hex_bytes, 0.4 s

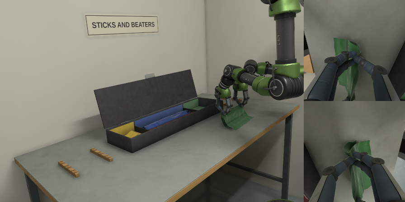R 519 413 1438, 6 100 -6, 68 -8 -72, 0, tips 0 -7 145, 12 4 146, -12 4 147. L 377 414 1305, 6 100 -6, -70 8 71, 0, tips 0 7 145, 12 -3 146, -12 -3 146. Base. Camera 1295, -2 24 97, 100 8 0

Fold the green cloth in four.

8026C7896734812801FFF8008008008008008008008008007F49388958CF8147FEFFF800800800800800800800800800800800800
